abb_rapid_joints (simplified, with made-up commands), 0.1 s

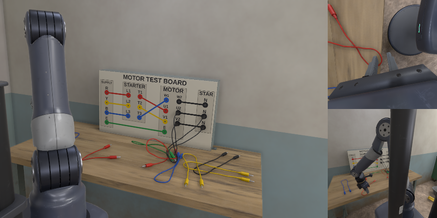R joints -48 22 111 -16 55 128, 303 192 45, 8 -24 -97, -94 -34 0, 28. Torso joints 392. Base. Camera -459 -458 503, 92 30 -25, 32 -94 5
MoveAbsJ [-47.7,22.3,111.4,-16.1,54.6,128.3], v10, fine, tool0;
g_MoveTo 27.9;
Set_torso [391.9];
Set_base [0.0,0.0,0.0];

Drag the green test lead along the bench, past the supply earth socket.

MoveAbsJ [-47.7,16.6,108.6,-14.7,62.9,125.6], v300, fine, tool0;
Set_base [0.1,0.0,0.0];
